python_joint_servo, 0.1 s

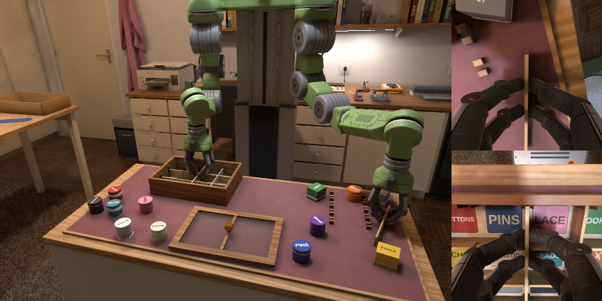R joints -11 -43 74 80 121 146 41, 372 -138 871, -2 0 -100, -2 100 0, 0, tips 18 -6 146, 18 8 146, -18 7 146, -18 -8 146. L joints 32 -6 67 41 134 128 -8, 465 442 857, 0 0 -100, 34 94 0, 2, tips 18 8 147, 18 -10 147, -18 -9 147, -18 9 147. Torso joints 704. Base. Camera 1259 251 1374, -87 -29 -40, -30 95 -3
right.servo_j([-0.196, -0.756, 1.296, 1.399, 2.119, 2.554, 0.717])
right.gripper.move(0.000)
right.move_thumb(0.018, -0.006, 0.146)
right.move_index(0.018, 0.008, 0.146)
right.move_middle(-0.018, 0.007, 0.146)
right.move_ring(-0.018, -0.008, 0.146)
left.servo_j([0.566, -0.099, 1.172, 0.716, 2.342, 2.237, -0.140])
left.gripper.move(0.002)
left.move_thumb(0.018, 0.008, 0.147)
left.move_index(0.018, -0.010, 0.147)
left.move_middle(-0.018, -0.009, 0.147)
left.move_ring(-0.018, 0.009, 0.147)
torso.move(0.704)
base.move(0.000, 0.000, 0.000)

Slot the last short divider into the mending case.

right.servo_j([-0.198, -0.743, 1.260, 1.414, 2.139, 2.528, 0.741])
right.move_thumb(0.018, 0.007, 0.139)
right.move_index(0.018, -0.012, 0.135)
right.move_middle(-0.018, -0.013, 0.135)
right.move_ring(-0.018, 0.011, 0.136)
left.servo_j([0.567, -0.098, 1.170, 0.715, 2.342, 2.236, -0.140])
left.gripper.move(0.000)
left.move_thumb(0.018, 0.003, 0.145)
left.move_index(0.018, -0.002, 0.144)
left.move_middle(-0.018, -0.002, 0.144)
left.move_ring(-0.018, 0.002, 0.144)
